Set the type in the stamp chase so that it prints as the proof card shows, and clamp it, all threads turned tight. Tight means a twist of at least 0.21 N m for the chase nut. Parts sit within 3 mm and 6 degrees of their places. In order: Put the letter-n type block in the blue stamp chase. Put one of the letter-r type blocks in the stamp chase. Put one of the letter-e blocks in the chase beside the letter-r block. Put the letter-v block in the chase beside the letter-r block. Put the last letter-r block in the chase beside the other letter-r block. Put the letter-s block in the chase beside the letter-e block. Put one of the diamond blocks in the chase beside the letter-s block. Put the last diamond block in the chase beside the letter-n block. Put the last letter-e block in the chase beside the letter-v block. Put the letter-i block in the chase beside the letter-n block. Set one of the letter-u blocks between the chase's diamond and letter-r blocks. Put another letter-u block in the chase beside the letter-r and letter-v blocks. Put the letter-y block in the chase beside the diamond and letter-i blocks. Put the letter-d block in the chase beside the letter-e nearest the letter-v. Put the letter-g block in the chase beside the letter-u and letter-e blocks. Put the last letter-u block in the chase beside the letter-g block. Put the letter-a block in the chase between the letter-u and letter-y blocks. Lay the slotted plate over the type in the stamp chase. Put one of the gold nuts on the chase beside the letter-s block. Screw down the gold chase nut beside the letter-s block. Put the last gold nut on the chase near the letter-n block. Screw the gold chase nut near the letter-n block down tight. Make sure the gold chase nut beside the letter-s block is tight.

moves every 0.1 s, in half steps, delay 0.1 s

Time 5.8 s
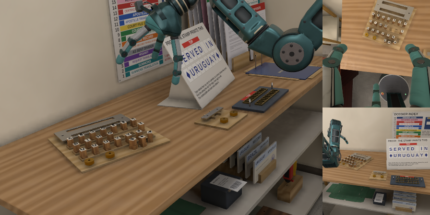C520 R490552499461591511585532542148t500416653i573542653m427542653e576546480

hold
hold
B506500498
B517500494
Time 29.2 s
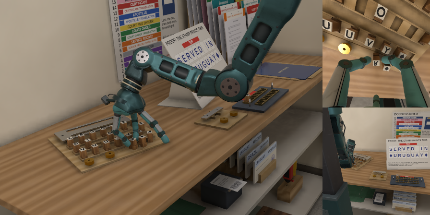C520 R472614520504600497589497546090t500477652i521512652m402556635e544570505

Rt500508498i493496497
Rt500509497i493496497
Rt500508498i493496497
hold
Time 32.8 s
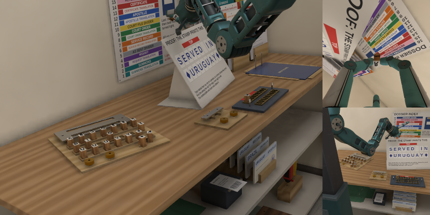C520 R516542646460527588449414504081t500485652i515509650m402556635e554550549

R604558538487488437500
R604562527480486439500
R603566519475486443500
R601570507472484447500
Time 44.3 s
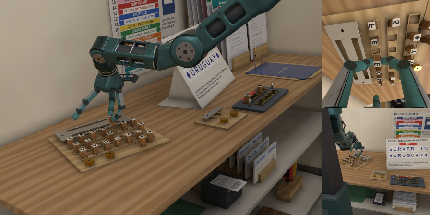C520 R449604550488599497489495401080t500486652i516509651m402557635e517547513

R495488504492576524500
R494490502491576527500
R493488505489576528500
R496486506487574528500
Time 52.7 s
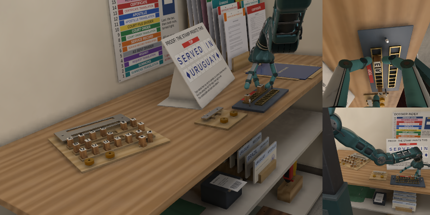C520 R591613629495599491535493406090t500477652i520512652m402557635e590552552

Rt500499501
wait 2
R499470498
R493444494
R460446468500498500500
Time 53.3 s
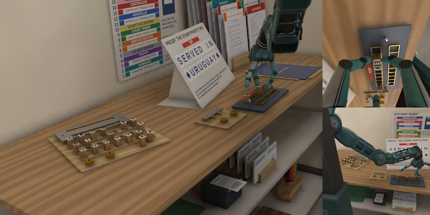C520 R590607629495600492535494406090t500477653i520512652m402557635e589553552

R422466435500494500500
R400484416500490500500
R394494411502488499500
R395500413502482499500
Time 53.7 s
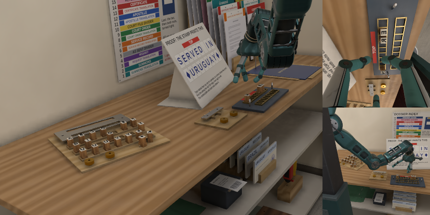C520 R572602614496600493540495409090t500476653i520512652m402557635e581564539

R398502414502476499500
R396502415502470499500
R395502413503464501500
R393500414504458500500
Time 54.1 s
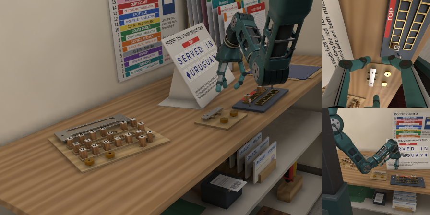C520 R553603599498600495555497417090t500476653i520512652m402557635e575570529

R394500416506450500500
R392500421507440497500
R389502426509434497500
R382502435511428496500
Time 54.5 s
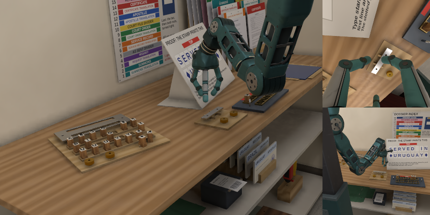C520 R530603583501600500583499444090t500476653i520512652m402557635e569574519

R379500445512424498500
R373500458514422497500
R372500467513424495500
R369500476513428495500
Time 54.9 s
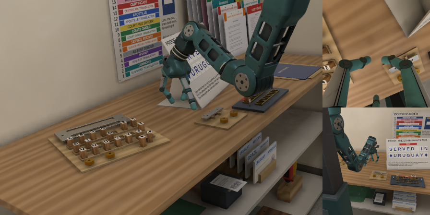C520 R504603573502599511600498495090t500476653i520512652m402557635e560573518

R367500481513432495500
R366500479512434493500
R369498474512434493500
R375498461511430489500
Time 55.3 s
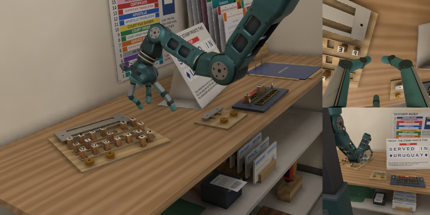C520 R473603568500598522587489548090t500476653i520512652m402557635e538561524

R384498447510428486500
R414498423507426478500
R450500401505428473500
R493500385500432466500
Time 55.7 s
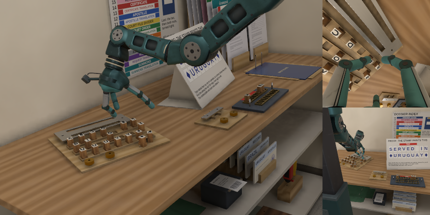C520 R455603556501596526555477581090t500476653i520512652m402557635e524549524

R525500379497438463500
R536504391493444464500
R529508406492454467500
R514512435495468474500
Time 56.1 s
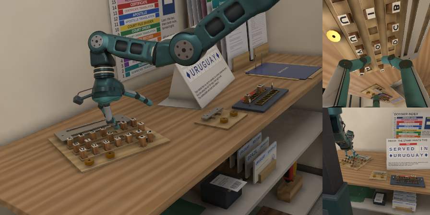C520 R459603533513595527508472596090t500476653i520512652m402557635e516546514

R501514463496482484500
R497512486497492493500
hold
R500500500500500500500
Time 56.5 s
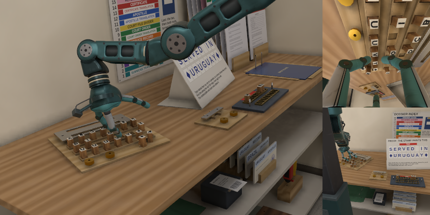C520 R459606525520594527493474596090t500476653i520512652m402557635e510540510

hold
hold
R500508500
R500518500500498500500
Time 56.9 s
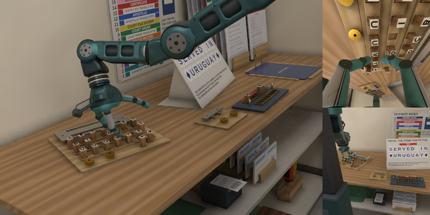C520 R459606525520594527493474596090t500476653i520512652m402557635e510540509

R500524500
R500528500
R500526500
R500520500
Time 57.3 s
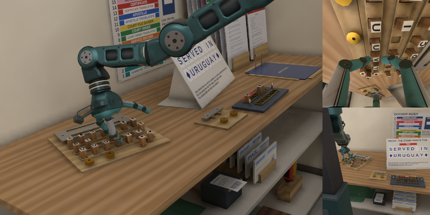C520 R460611525520594527493474596090t500476653i520512652m402557635e509538510

R498512501
hold
hold
R500500500
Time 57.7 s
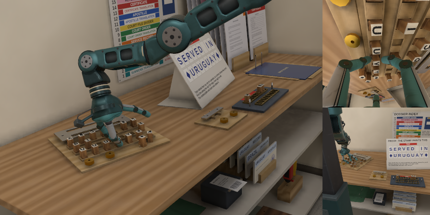C520 R459613525519594527493474596090t500476653i520512652m402557635e508536510

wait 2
Rt500504501i497498501
Rt500508499i493496497
Rt500509498i493496497
Rt500510497i493496497
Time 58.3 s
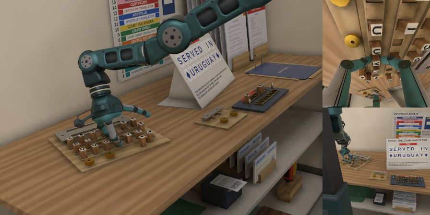C520 R459614525519594527493474596086t500480653i518510652m402557635e508536510

Rt500510497i493496497
Rt500510496
Rt500510495
Ri493496496
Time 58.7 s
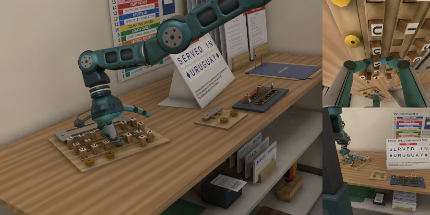C520 R459613525519594527493474596081t500486652i516509651m402557635e508536510

hold
Rt500509496
hold
hold
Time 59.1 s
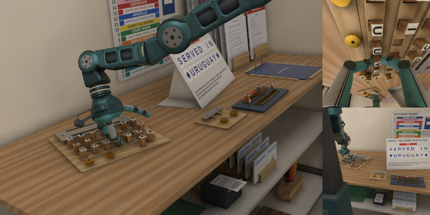C520 R460614525519594527493474596080t500486651i516509651m402557635e508536510

R501496502e500496500
R501482502e500482500
R500464500e500466500
R500452500e502460499
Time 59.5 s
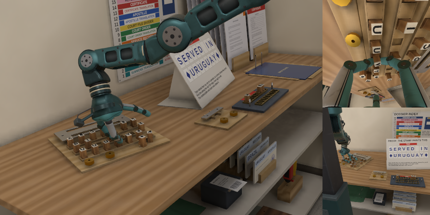C520 R460612525520594527493474596080t500487651i517510651m402557635e508535510

R502448499e504464499
R502450499e504464499
R500460500e500456500
R500478500e494454502
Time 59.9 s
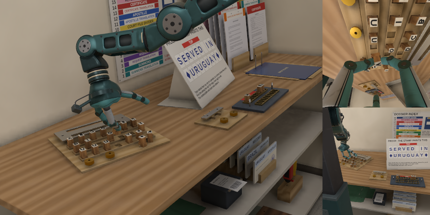C520 R459601525519594527493474596080t500487651i517510651m402557635e509527510

R500492500e496474501
Re500494500
hold
hold
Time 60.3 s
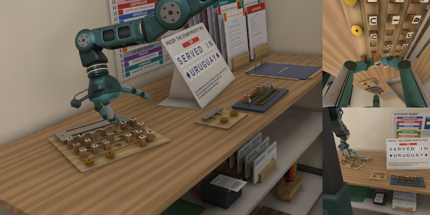C520 R459599525519594527493474596080t500487651i517510651m402557635e508521510

hold
R494484524504502505500
R487468550509504507500
R483452581515506511500
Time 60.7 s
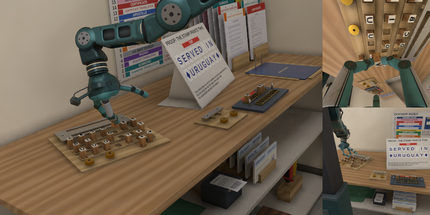C520 R458596530517594530495471595080t500487651i517510651m402557635e509522512

R480440601518506515500
R486436610521508516500
R490432610523508515500
R500434609522510513500
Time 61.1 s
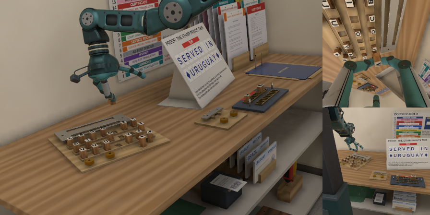C520 R455584549510591540502459591080t500487651i517510651m402557635e511522517

R505432611522512513500
R515432610522512513500
R523432609523514511500
R532436608523516511500
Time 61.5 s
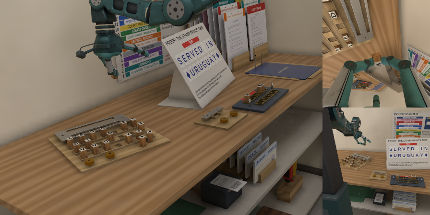C520 R458570573506584553514446583080t500487651i517510651m402557635e514521525

R537436606521516511500
R549440601521516509500
R556440599521518509500
R564446598519518510500
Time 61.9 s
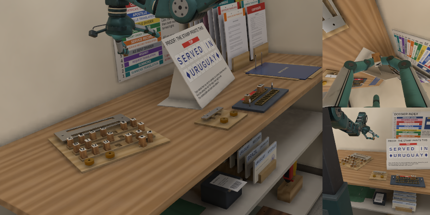C520 R467557595507576565527436572080t500487651i517510651m402557635e518521533

R572450595519520510500
R581458591516520509500
R588466587514520510500
R595478582514520508500
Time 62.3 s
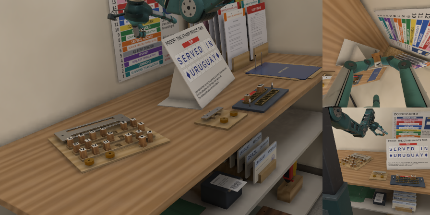C520 R486546617513567573543430557080t500487651i517510651m402557635e528523542

R601488577512520508500
R608500571509520507500
R611514563505518507500
R611528557503514507500
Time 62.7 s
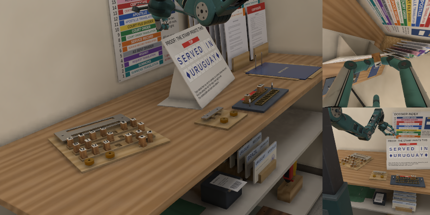C520 R506545630519564575553429547080t500487651i517510651m402557635e537526547

R613542550502512506500
R611556540499510503500
R607566530496506500500
R604574521492502496500
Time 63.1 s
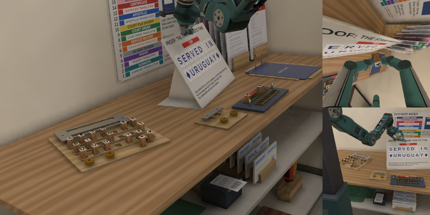C520 R529554639522565573559431543080t500487651i517510651m402557635e550532550

R601580514489498493500
R598586506487492488500
R596588499485484482500
R595588490482474475500
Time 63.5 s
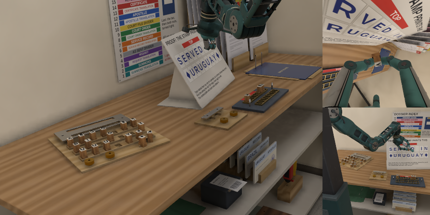C520 R550572641524569568553432550080t500487651i517510651m402557635e562538550

R592588485477466468500
R587582476471456462500
R582574469465448458500
R573560462459446460500
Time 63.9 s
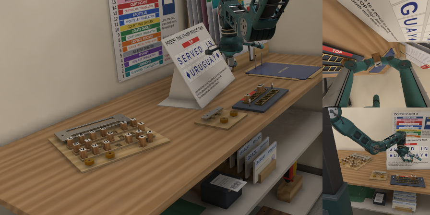C520 R569590636523576561520435573080t500488651i517510651m402557635e570541549

R566548458456448461500
R555534458458452467500
R547526459460460474500
R536522465467470480500
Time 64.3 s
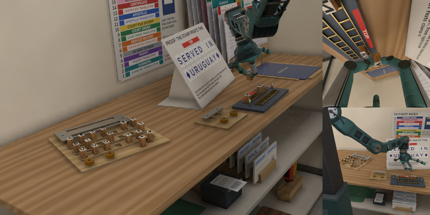C520 R582600627523586545476460588080t500488651i517510651m402557635e573539551

R524518474474478486500
R512510487486488492500
R504502494
R499500498499500498500
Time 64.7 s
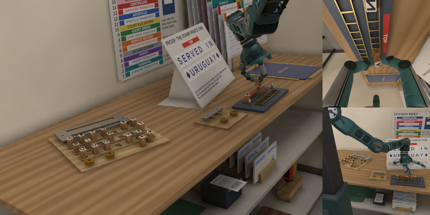C520 R587603622525591534461477589080t500488651i517510651m402557635e573537553

hold
hold
R500510496507506506500
R502518493510508509500
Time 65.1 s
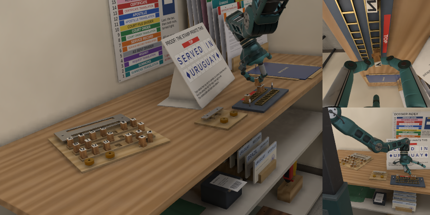C520 R587603622524590535462475589080t500488651i517510651m402557635e573538552

R502526493509506507500
R501526497
R499524498
R500516500
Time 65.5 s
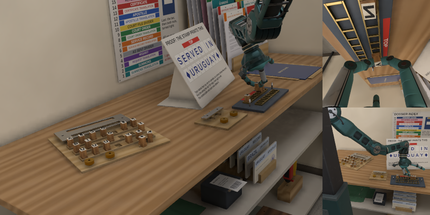C520 R587608621523590538466471589080t500488651i517510651m402557635e574541550

R499512503
R500508500
hold
R497502499
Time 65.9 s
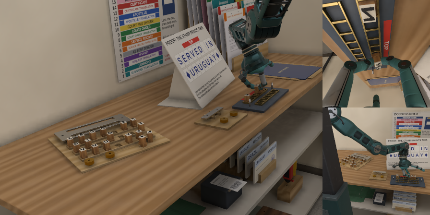C520 R587611621523590538466471589080t500488651i517510651m402557635e574540550

R496500500
R496500500
R497504499499500503500
R502506499498500507500
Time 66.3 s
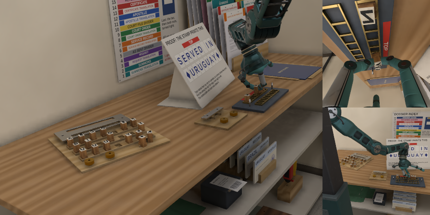C520 R586611621523590538466471589080t500488651i517510651m402557635e574540550

R507506502497500516500
R511506502495500521500
R510506503495500521500
R507504502496500517500
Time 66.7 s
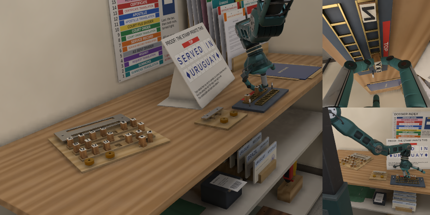C520 R587612621512592536469469590080t500488651i517510651m402557635e577539551

hold
R500500500
hold
hold
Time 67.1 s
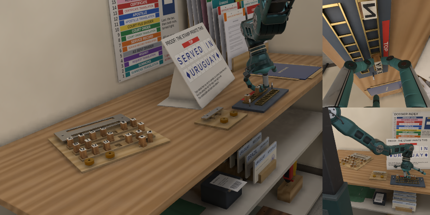C520 R588613621507593535471468590080t500488651i517510651m402557635e579538553

Rt500496499i503502500
hold
Rt500496499i503502499
Rt500496499i503502500
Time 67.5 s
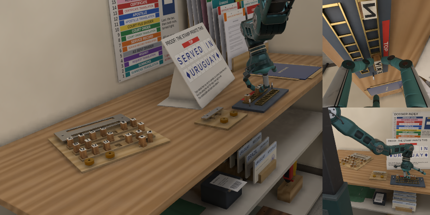C520 R588613621507593535471468590085t500484650i520511651m402557635e579538553

Rt500493502i501501501
hold
hold
hold
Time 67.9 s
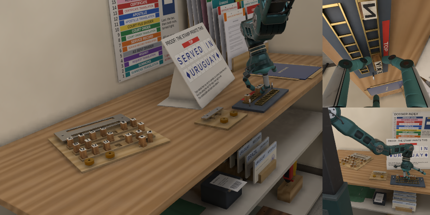C520 R588613621507593535471468590090t500477652i521512652m402557635e579538553

hold
R500472500
R497446497502496499500
R483448483509472490500
R466470466516448479500
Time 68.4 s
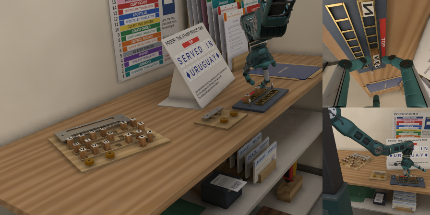C520 R587605620507592538464467587090t500477652i521512652m402557635e578542548

R447486449524434472500
R435494439529432470500
R427500429531430469500
R421500425529428468500
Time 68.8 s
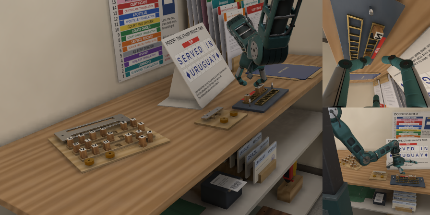C520 R576603611503584554427465558090t500477652i521512652m402557635e574555530

R412502420522428466500
R407502417513428467500
R405502416503428469500
R402500415493430470500
